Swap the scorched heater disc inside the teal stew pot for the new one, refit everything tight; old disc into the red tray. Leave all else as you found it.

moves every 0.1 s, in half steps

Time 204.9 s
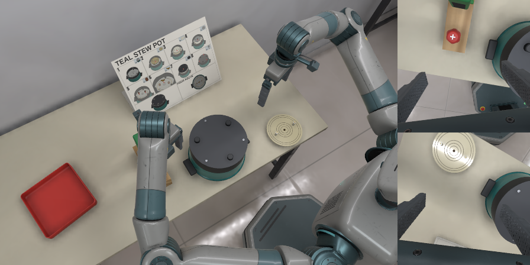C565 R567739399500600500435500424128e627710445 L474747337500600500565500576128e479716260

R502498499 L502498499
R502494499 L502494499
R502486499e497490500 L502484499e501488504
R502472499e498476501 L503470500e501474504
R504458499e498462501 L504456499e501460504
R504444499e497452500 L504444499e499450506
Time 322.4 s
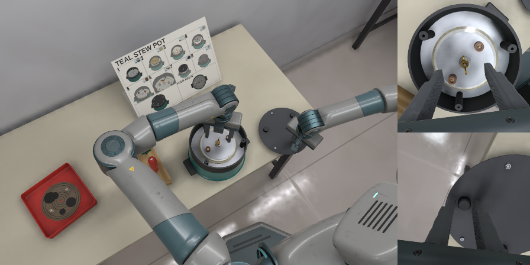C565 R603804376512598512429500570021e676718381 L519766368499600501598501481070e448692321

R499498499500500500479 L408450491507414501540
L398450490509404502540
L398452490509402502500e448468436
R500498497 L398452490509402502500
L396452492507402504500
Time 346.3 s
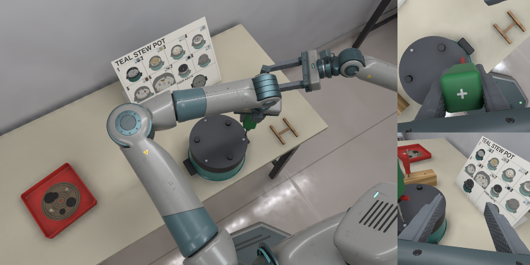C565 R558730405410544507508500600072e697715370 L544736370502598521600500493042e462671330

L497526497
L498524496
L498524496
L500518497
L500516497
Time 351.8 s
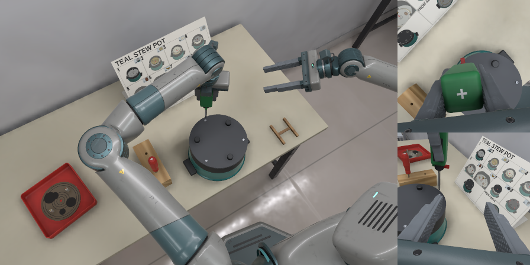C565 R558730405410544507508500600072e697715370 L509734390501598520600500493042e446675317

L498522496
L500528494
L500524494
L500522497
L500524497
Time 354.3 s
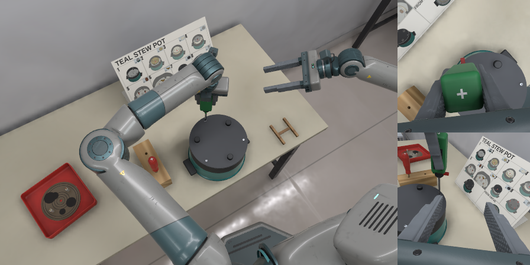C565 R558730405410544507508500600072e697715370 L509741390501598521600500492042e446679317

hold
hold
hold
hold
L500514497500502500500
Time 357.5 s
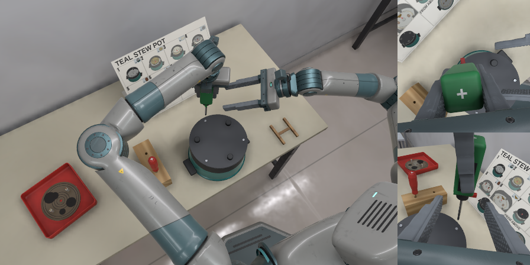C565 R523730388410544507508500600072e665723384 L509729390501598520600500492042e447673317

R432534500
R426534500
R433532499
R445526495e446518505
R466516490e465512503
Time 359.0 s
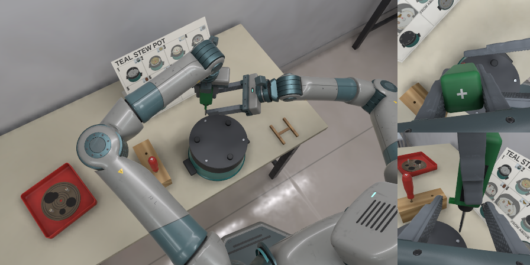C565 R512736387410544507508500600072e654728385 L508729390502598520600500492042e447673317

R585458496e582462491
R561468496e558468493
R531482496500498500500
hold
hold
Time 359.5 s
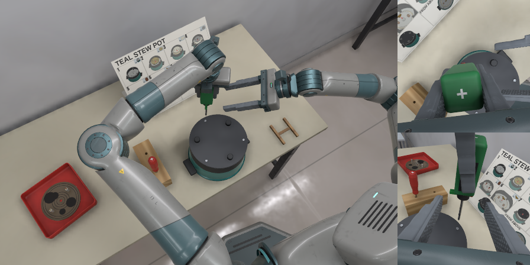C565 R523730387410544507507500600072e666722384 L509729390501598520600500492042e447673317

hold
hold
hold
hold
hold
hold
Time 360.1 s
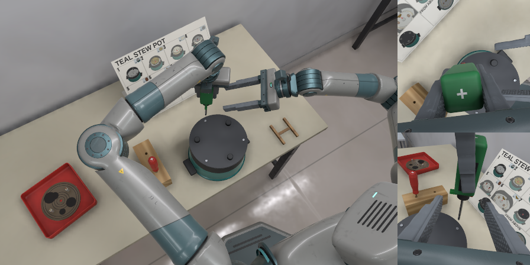C565 R523730387410544507507500600072e666722384 L509729390501598520600500492042e447673317

R536498493 L468502484501468499500
R572498490 L438506470501438499500e472494469
R599496487 L413510459500414500500
R606496485 L409510454500408500500
R606498488e607470451 L407512453500406500500
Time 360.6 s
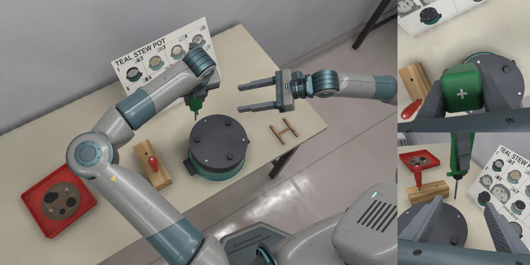C565 R537730386410544507508500600072e680720378 L496731384493598520594500534042e441672311

R599500490 L406514455500406500500
R569500493 L406516455500406500500
L407516453500406500500
R510498495 L409516452500406500500
L409516452499404501500e476506467
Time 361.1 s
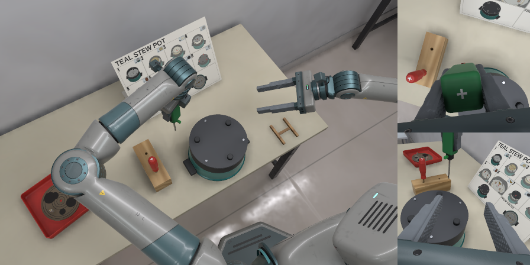C565 R551730385410544507507500600072e694716371 L477735375483598511549499587042e434674302

L409516452499404501500e476504464
L412516451500406500500e477508466
L412516451500406500500e474512460
L414516451500408500500e476514461
L423526457500416500500e479520467
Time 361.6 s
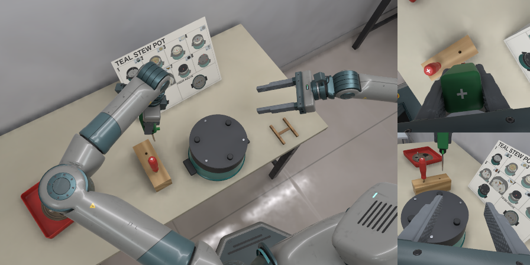C565 R551730385410544507507500600072e694716371 L457740365480598496481500598042e428675293

L436536463499428501500e482526472
L459552476499452501500e490530488
L480560487e496528499
L494546495
L500524497
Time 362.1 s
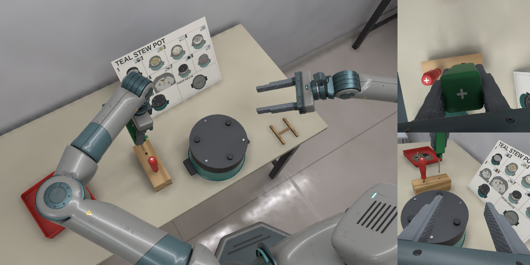C565 R551730385410544507507500600072e694716371 L448751360482598489449501586042e426681289

hold
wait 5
R501500499
hold
hold
R501498499
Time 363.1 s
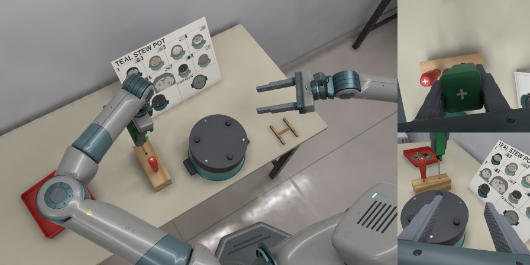C565 R551730385410544507507500600072e694716371 L448752360482598489449500586042e426681289

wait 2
L506510500503500500500
L507524501
L506534500
L504536498
L504542498
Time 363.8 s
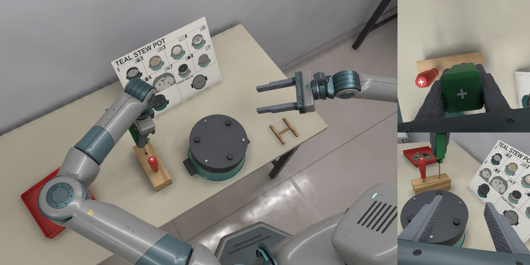C565 R551730385410544507507500600072e694716371 L449757360482598490449500586042e426684289

L501550499
L501560499
L501564499
L501556499
L501542499
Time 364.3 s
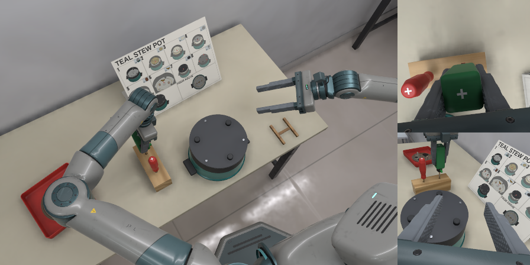C565 R551730385410544507507500600072e694716371 L449770361482598490449500586042e426690290

L501522499
hold
hold
hold
L501486499500500500530
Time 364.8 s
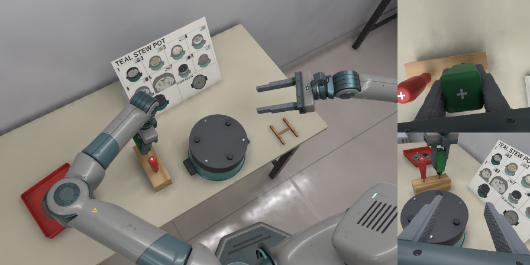C565 R551730385410544507507500600072e694716371 L449773361482598490449500586042e426692291

L501472499
L503442497
L501420496
L501402496e501454499
L501398496e504446501
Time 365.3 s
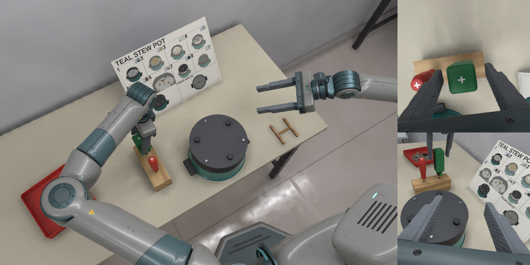C565 R551730385410544507507500600072e694716371 L449759360482598490449499586072e426687290

L500396497
L500398497499500501540
L501406499500500500540
L501420499500500500540
L500446497500500500517
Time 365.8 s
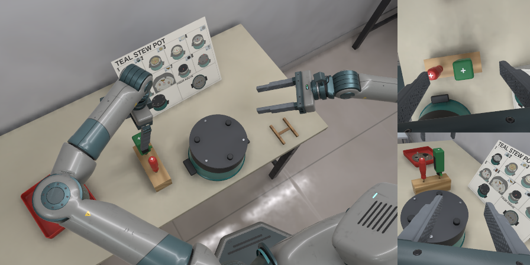C565 R551730385410544507507500600072e694716371 L449739360482598491450499586128e426676289

hold
hold
hold
hold
hold
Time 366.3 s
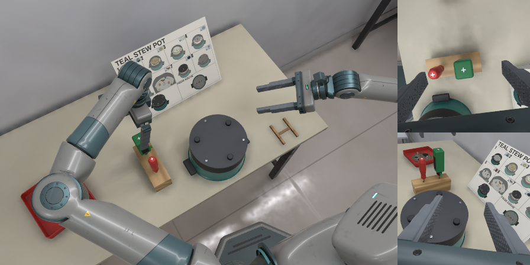C565 R551730385410544507507500600072e694716371 L449737360482598490450499586128e427675289

hold
hold
hold
hold
hold
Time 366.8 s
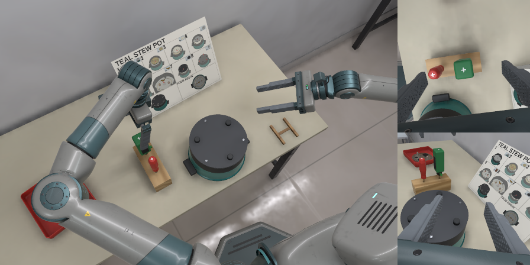C565 R551730385410544507507500600072e694716371 L449737360482598490450499586128e427675289

done
